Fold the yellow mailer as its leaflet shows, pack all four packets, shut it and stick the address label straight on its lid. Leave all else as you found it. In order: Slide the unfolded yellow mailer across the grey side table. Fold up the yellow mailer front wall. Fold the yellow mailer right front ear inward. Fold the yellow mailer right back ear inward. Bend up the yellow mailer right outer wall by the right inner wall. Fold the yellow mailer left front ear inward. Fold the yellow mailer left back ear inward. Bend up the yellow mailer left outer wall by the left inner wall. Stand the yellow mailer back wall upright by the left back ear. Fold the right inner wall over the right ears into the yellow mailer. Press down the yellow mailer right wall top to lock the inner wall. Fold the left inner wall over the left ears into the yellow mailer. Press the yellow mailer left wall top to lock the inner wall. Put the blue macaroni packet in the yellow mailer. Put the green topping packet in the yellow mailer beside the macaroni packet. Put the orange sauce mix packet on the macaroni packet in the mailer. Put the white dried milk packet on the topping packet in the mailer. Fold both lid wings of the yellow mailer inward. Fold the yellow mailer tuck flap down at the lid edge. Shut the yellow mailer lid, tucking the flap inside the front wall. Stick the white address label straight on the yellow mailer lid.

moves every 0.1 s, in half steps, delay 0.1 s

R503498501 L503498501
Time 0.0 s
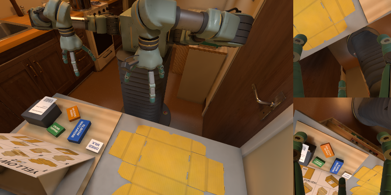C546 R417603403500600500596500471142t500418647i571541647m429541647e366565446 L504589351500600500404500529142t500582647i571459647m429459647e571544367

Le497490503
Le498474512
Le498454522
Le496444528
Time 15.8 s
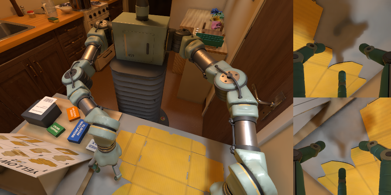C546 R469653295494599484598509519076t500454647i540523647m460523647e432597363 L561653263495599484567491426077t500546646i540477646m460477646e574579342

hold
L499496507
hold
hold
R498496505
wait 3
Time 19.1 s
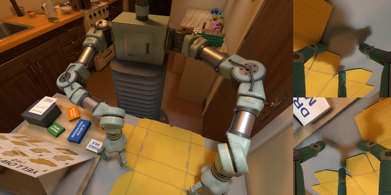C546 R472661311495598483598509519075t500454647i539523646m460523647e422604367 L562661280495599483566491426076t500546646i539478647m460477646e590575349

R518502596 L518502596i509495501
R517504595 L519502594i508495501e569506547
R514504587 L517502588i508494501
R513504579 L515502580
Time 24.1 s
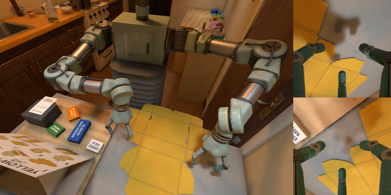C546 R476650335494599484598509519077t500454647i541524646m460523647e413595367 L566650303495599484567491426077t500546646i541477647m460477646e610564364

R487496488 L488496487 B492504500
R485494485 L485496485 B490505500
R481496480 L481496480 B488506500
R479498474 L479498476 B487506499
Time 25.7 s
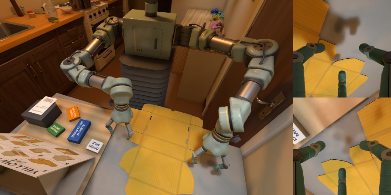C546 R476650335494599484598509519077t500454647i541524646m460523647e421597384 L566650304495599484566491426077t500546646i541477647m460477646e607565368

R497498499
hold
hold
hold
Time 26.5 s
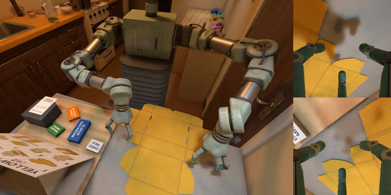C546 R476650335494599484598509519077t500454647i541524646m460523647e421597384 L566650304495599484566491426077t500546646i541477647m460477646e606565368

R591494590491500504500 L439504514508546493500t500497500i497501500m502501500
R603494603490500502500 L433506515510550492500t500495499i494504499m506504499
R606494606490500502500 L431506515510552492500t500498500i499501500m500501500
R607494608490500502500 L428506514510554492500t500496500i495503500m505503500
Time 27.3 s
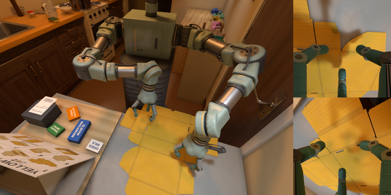C546 R505649362491596474597514518077t500454647i541524646m460523647e438589379 L548652307498600496522496403061t500539647i533481647m467481646e593567361

R602498601490500502500e624470492 L455522512507538495500i501499500m499499500
R594504593490500502500e626480501 L466528507
R579514578 L479534506
R562526561494500502500 L486540503
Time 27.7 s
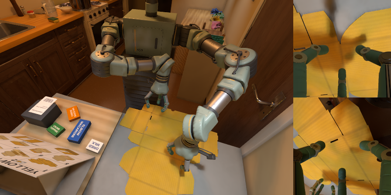C546 R520649377490595469597516517077t500454647i541524646m460523647e457584377 L542656308500600500503500400062t500539647i534481647m466480647e585569358

R541540537 L493544503
R523552519 L495542504
R508562503 L497532503
R500566496e492572506
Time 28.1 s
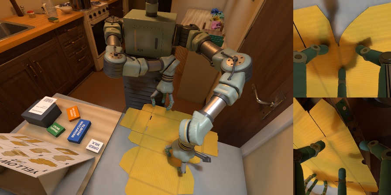C546 R527656382489594468597518517077t500454647i541524646m460523647e469585378 L540662308500600500502500400063t500539647i534480646m466480646e583573357

R498550494
R498532494
Lm499501501
hold
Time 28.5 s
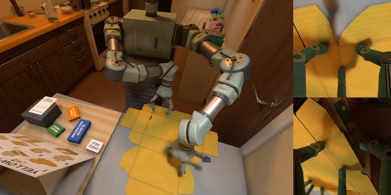C546 R527663382489594468597517517077t500454647i541524646m460523647e469594379 L540662308500600500502500400063t500539646i535480646m467480646e582574357

Lt500501500i498501501
hold
Li498501502
Lm498502502
R497498499 Li497501502
R498498496
hold
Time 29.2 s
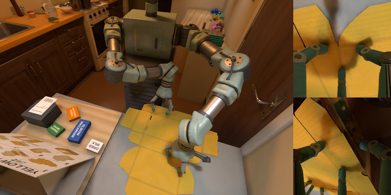C546 R527664382489594467597517517077t500454647i541524646m460523647e468595379 L540662308500600500502500400063t500539646i535480647m467480647e582574356

hold
Li497501501m497502501
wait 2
R496498491 Li496501501
R492498481
R489498472
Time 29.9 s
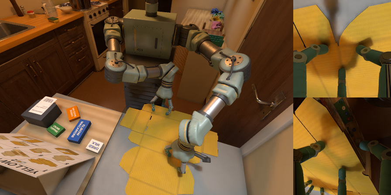C546 R527664381489594467597517517077t500454647i541524646m460523647e468595379 L540662308500600501502501400063t500539646i535480647m467480647e582574356

R488496470 Lm497502501
R489482474 Lm496502501
R492466481i499499500
R493438483e486456493
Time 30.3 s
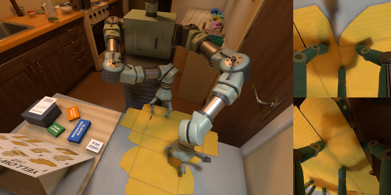C546 R525663377489594468597517517077t500454647i541524646m460523647e465595379 L540662308500600501502501400063t500539646i534480647m467480647e582574356

R493414483t500501500i499499500m501499500e484438492
R490396476502500499500t500505499i494497499m505497499 Li496501501
R488386466504500498500t500508499i489494499m510494499
R484384455506500498500t500513498i482491497m516491497
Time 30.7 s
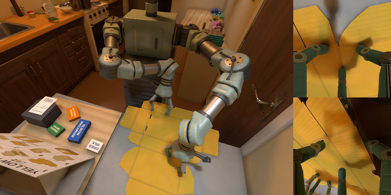C546 R525655375489594468597517517077t500454647i542524647m461523647e463587378 L540662308500600501502501400062t500539646i534480647m466481647e582574356

R480384446509500496500t500508499i486493498m511494498e461428499
R476388436511502495500t500496501i501502501m494503501e457444500
R475394428511500495500t500494502i504504502m491505503 Lm497500501
R471404419511500495500i505504501m492505502
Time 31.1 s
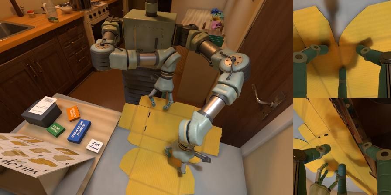C546 R522638368490595470597516517050t500466645i530517645m474515644e458575377 L540662308500600500502500400062t500539646i534480647m466482647e582574356

R468412411511500495500t500501500i500501500m499501500
R465422404511500495500i498499500 Li497502500
R463432399511500495500i499499500 Lm497499501
R461446399511500495500t500504499i494496498m505497499e497498499
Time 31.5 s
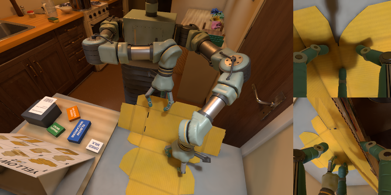C546 R518623355492597477598512518065t500461647i538522647m466520646e453570377 L540662308500600501502501400062t500539646i534480647m466482647e582574356

R462458403509500496500t500508498i488493497m510494498e504510498
R466470410t500511497i484490495m514492496 Li497502501
R470478421504500498500t500498501i498499500m497502501
R479488444t500494502 Lm497498501
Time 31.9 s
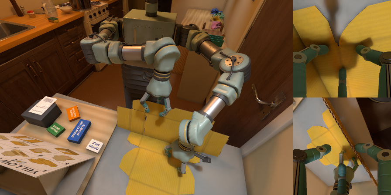C546 R513616341494598482598509519052t500467645i532519646m473516645e453570377 L540662308500600500502500400062t500539646i534480646m466481646e582574356

Ri505503502
R493498488i503501502m496502501
Ri501500501
Li497503501
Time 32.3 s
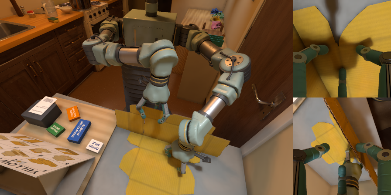C546 R511614333494598484598509519059t500463646i533520647m468518646e455570377 L540662308500600500502500400063t500539646i534480646m466481646e582574356

Ri498499500
Ri498498499 Lt500500501m498497502
R500500506t500499500m499501500
R511506532498500501500
R522516564496500502500t500498500i499499499m498501500
R530526594494500502500t500498500
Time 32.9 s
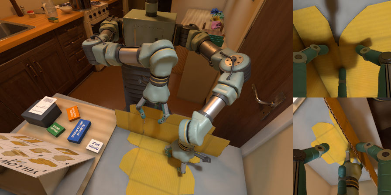C546 R511614333494598483598509519061t500462647i534520647m467519647e454570377 L540662308500600500503500400062t500539647i534480647m466481647e582574356

R532536606493500503500t500497500i501501500m498501500
R533546607491500504500e502506499 Li497504501
R534554605491500504500t500497500i502502500m497501500e508512499 L500512504t500500499m497497501
R533564601491500504500m498501500e516520498 L500474504
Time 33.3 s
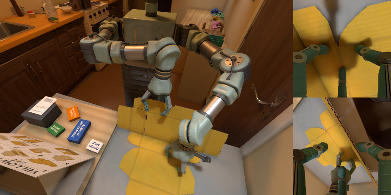C546 R515618345493598480598511518064t500460647i535520646m466520647e452569378 L540662308500600500503500400062t500539647i534480647m466481647e582574356

R532564595490500502500i502501500e527522498 L501432508
R522548571 L504400520498504501500i498503500m498496501
R513530549494500502500t500499500i501501500m498501500 L509382537498510501500i501499499m502501499
R510534539494500502500 L518400570498522501500m503502499
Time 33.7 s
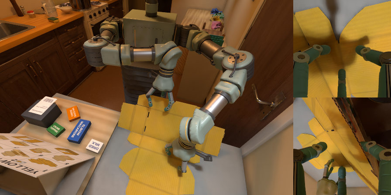C546 R520628359491596475598514518069t500458646i537521647m464521647e455572377 L540658308500600500502500400062t500539646i532483648m464479648e584569357

R511552543494500502500t500498500i501501500m498501500 L525424598500534500500i501498499m501502499
R514570546493500503500 L533450618500542500500t500499501m502502500
R514580546493500503500t500498500i502501500m498501500 L536470626502546499500t500499500i500499500
R513582542t500498500e528560499 L532496615502542499500t500499500e556486531
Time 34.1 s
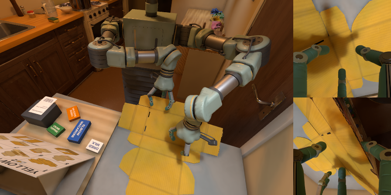C546 R522635367490595471597515517072t500456646i538522647m462522647e458574377 L544643320500600499488499401061t500539646i532482646m466480647e594559363

R511582539494500500500t500498500m498501500e522568502 L525522593502532499500e553514524
R509578533e519570503 L515550563500520500500e529532508
R507576527m499501500e515568505 L506572536500510500500e516548496
R504570520e511564506 L502578516e504560488
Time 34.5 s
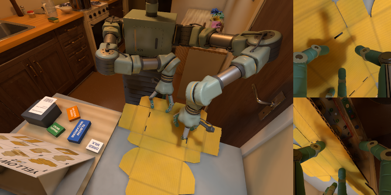C546 R524648372489594468597517516075t500454646i540523646m460523646e463583377 L548645335500600500470500405060t500538646i532481646m467481647e604558368

R502566516e507562506 L499576509e500566485
R501560513e507558508 L500564504
R501556513e503554507 L500556504
R501540508 L499548503
